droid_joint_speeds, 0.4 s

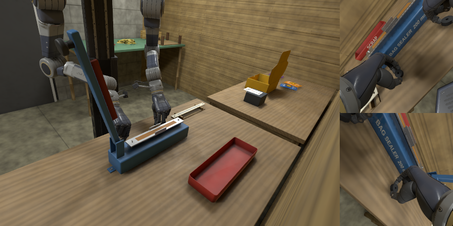R joints -10 -13 -25 96 -30 -50 11, 374 -55 817, 15 -28 -95, 89 46 0, 13, tips 15 26 124, 15 63 125, 7 45 63, -11 43 56, -22 42 51. L joints -30 -31 7 109 -15 -44 30, 318 158 817, 0 0 -100, -100 4 0, 20, tips 15 -29 124, 24 -66 125, 6 -62 125, -10 -43 56, -22 -42 51. Torso joints 694. Base. Camera 999 -230 1325, -72 48 -50, 50 86 10

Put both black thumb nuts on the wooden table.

[-0.01, 0.01, -0.01, 0.18, 0.06, -0.17, -0.09, 0.72, -0.001, -0.027, 0.000, 0.000, 0.032, 0.000, 0.000, 0.000, 0.007, 0.001, -0.003, 0.005, 0.001, -0.003, 0.004, -0.01, -0.03, 0.01, 0.19, 0.05, -0.16, -0.06, 0.59, 0.000, 0.029, 0.000, 0.000, -0.028, 0.001, 0.000, -0.033, 0.000, 0.001, 0.001, 0.009, -0.002, 0.000, 0.006, 0.000, 0.000, 0.000, 0.000]
